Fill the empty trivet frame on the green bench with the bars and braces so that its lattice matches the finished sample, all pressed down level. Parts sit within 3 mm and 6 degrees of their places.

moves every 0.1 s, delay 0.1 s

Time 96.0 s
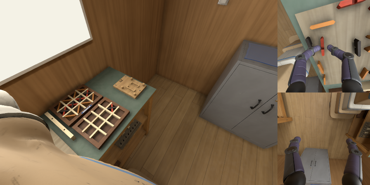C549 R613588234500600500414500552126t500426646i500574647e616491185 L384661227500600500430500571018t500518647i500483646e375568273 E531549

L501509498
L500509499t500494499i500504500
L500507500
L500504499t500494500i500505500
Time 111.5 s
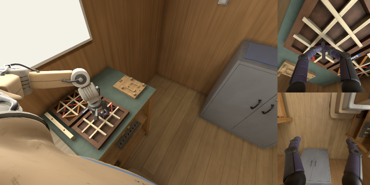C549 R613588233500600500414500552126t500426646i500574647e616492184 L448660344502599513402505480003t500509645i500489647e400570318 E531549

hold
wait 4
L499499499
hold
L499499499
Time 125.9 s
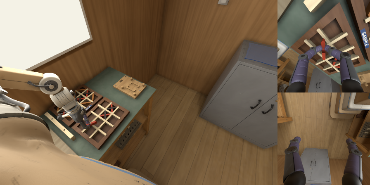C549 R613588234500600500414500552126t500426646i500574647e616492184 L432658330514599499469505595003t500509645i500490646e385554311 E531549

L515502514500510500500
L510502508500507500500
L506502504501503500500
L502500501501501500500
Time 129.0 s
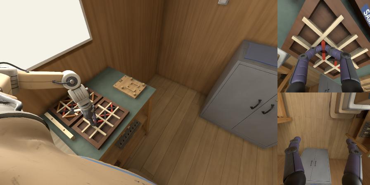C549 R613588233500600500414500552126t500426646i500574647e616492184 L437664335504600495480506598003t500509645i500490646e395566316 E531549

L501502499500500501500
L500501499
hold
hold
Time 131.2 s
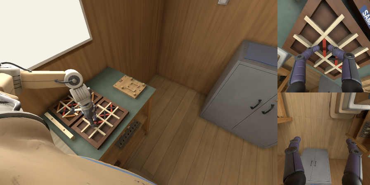C549 R613588233500600500414500552126t500426646i500574647e616492184 L437662334502600495479505598024t500521647i500480647e394565316 E531549

L488492485500496500500t500497500
L480494476500493500500
L474496469501491500500
L469495463501489500500i500501500
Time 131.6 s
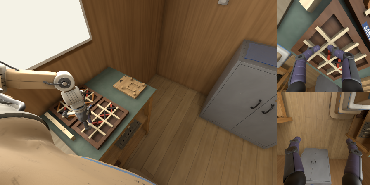C549 R613588233500600500414500552126t500426646i500574647e616492184 L429660325502600496469504595019t500518647i500482647e387557311 E531549

L467493461500488500500
L466494461500489500500
L467497461501489500500
L466499460501488500500
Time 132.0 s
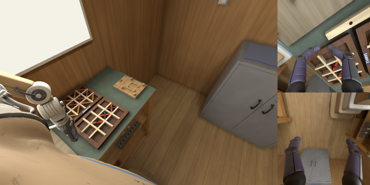C549 R613588234500600500414500552126t500426646i500574647e616492185 L414658308502600497454503588019t500518647i500483647e381542307 E531549

L466499460500488500500
L467501461500488500500
L467503460501488500500
L467503461501488500500
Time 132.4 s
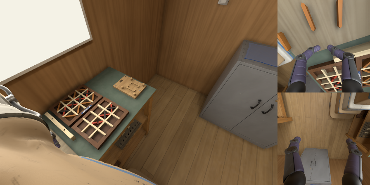C549 R613588234500600500414500552126t500426646i500574647e616492185 L400659291502600498438503578019t500518647i500483647e380537305 E531549

L466500461501488500500
L467499462501488500500
L466499461501488501500
L467499460501488501500
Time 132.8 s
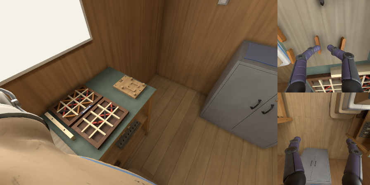C549 R613588234500600500414500552126t500426646i500574647e616492185 L385660274501600498425502566019t500518647i500483647e378541303 E531549

L467499460501488501500
L469500463501489501500
L471501465501490501500
L477501472501492500500
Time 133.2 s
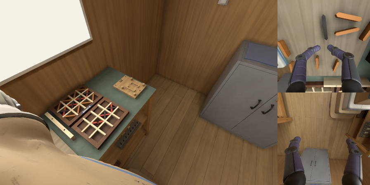C549 R613588234500600500414500552126t500426646i500574647e616492185 L372660258501600499415501553019t500518647i500483647e376551296 E531549

L483501478501493500500
L489501486500495501500
L494501492
L497500496
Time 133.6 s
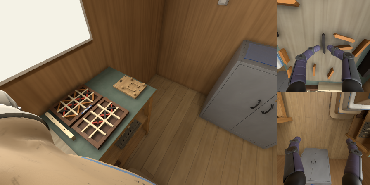C549 R613588234500600500414500552126t500426646i500574647e616492185 L366661252500600500412501547019t500518647i500483647e375555292 E531549

hold
hold
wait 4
L501500500
hold
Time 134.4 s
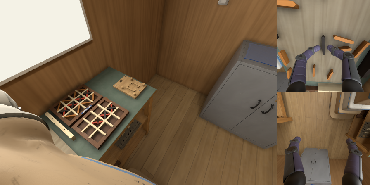C549 R613588234500600500414500552126t500426646i500574647e616492185 L366661251500600499412500547019t500518647i500483647e375556291 E531549

hold
hold
L499498497
L499498495
L499499495
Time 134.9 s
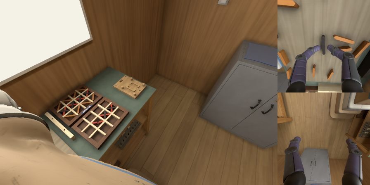C549 R613588234500600500414500552126t500426646i500574647e616492185 L366661251500600499412500547019t500518647i500483647e375556291 E531549

L499499497
L499499498
hold
hold
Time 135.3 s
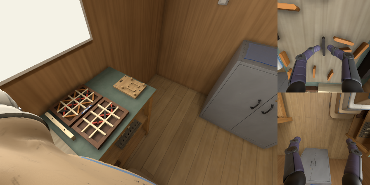C549 R613588234500600500414500552126t500426646i500574647e616492185 L365661250500600500412500547019t500518647i500483647e375556290 E531549

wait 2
L501502499
L500506499
L500508500
L500509500t500493500i500505500e502509499
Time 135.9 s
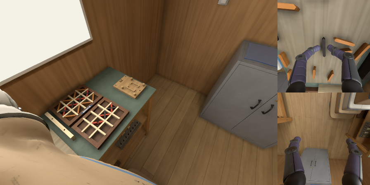C549 R613588234500600500414500552126t500426646i500574647e616492185 L365663250500600500412500547019t500518647i500483647e375558289 E531549

L500507499
L500504499t500493500i500506500
Lt500493500i500506500
Lt500494497i500508497
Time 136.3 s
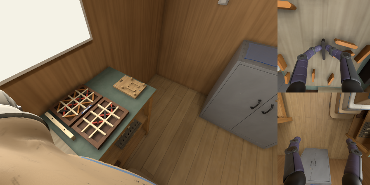C549 R613588234500600500414500552126t500426646i500574647e616491185 L365666250500600500412500547007t500511647i500487647e375560289 E531549

Lt500483490i500525486
L501499500t500473483i500539473
L501496500t500470481i500542469
L500492500
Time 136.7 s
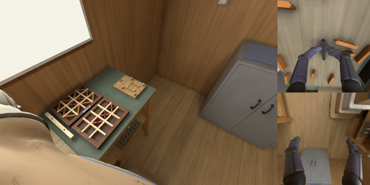C549 R613588234500600500414500552126t500426646i500574647e616491185 L365666250500600500412500547003t500509646i500489646e375560289 E531549

L501487500
L503483501501499500500
L507484507501498500500
L513489513501497499500
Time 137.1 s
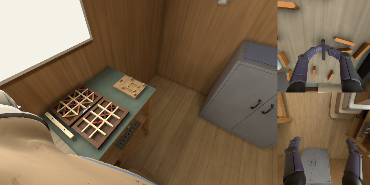C549 R613588234500600500414500552126t500426646i500574647e616491185 L366660251500600500411500546003t500509645i500489646e375555292 E531549

L521493522501495499500
L528495529501493499500
L533497535501491498500
L535498537501490498500
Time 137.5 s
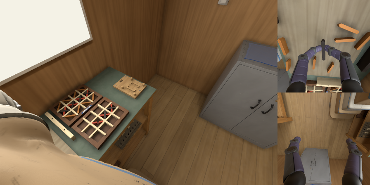C549 R613588234500600500414500552126t500426646i500574647e616491185 L376658261501600502407500538003t500509645i500489646e377547299 E531549

L535499537501491498500
L535499537502491498500
L535499538502491499500
L535498538501491499500
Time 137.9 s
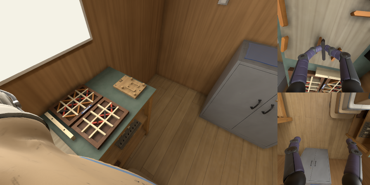C549 R613588234500600500414500552126t500426646i500574647e616491185 L391658278503600504403502524003t500509645i500489646e378540303 E531549

L535496537501491498500
L536495537502490498500
L536496537502490499500
L536498537501491499500
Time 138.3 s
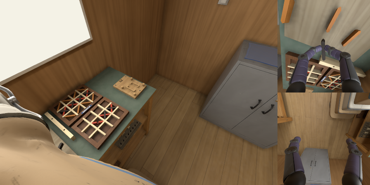C549 R613588234500600500414500552126t500426646i500574647e616491185 L407657295504600507401503510003t500509645i500489646e380537305 E531549

L535499537501491499500
L534500537501491500500
L534501537502491500500
L535503537502490500500
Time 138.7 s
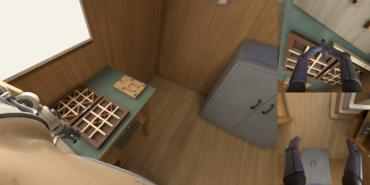C549 R613588234500600500414500552126t500426646i500574647e616491185 L422657312504599510400504497003t500509645i500489646e381546307 E531549

L533503535501491500500
L530503531501492500500
L524503525501493500500e519526512
L519503519501495500500
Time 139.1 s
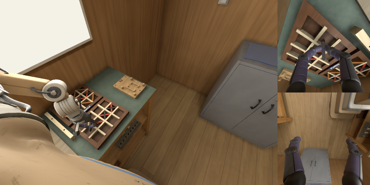C549 R613588234500600500414500552126t500426646i500574647e616491184 L436658327504599513401506484003t500509645i500489646e388560312 E531549

L512502511501497500500
L506502505
L502500502501499501500
hold
